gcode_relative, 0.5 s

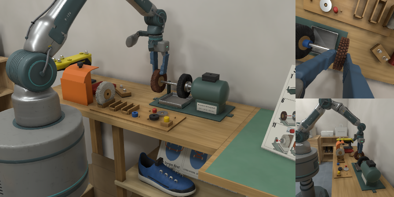R 631 -31 130, 0 -1 -100, -11 99 0, 25. Base. Camera -480 -954 569, 70 62 -37, 65 -76 -3

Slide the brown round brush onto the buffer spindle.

G91 G1 X6.2 Y-56.2 Z-0.3 A0.0 B0.0 C0.0 S0.0
